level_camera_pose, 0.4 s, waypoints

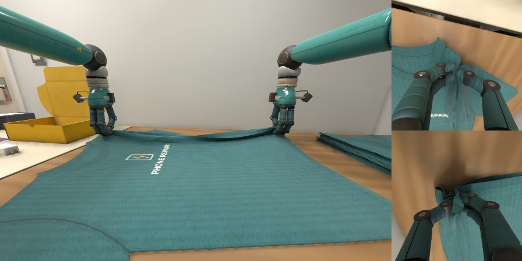R 296 130 483, 0 100 3, -6 3 -100, 0, tips 0 -5 142, 12 8 145, -12 8 145. L -311 132 475, 0 100 5, 0 -5 100, 0, tips 0 7 142, 12 -9 145, -12 -8 144. Base. Head 0 15. Camera 183, 0 26 97, 100 0 0
R574533371500600503494503400000t500500500i500500500m500500500 L422533369500600505500495600000t500500500i500500500m500500500 B500500500 E500500

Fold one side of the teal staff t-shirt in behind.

R576521369501599510494510401000t500520488i500483492m500482492 L423522369501599511500489599000t500479488i500518492m500517492
